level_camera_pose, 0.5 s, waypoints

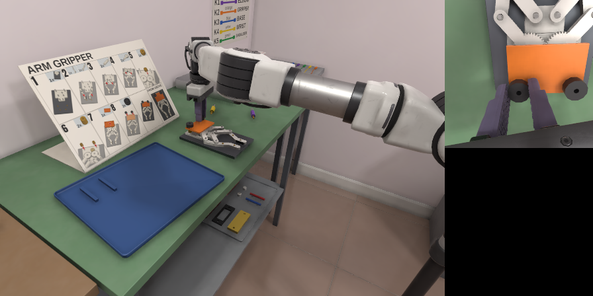R -59 413 859, 0 100 0, -35 0 -94, 23. Base. Camera 467, 2 53 85, 100 -4 0
R485603465500600500465500406023 B500500500

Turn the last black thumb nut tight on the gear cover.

R485603465501600500411501454033
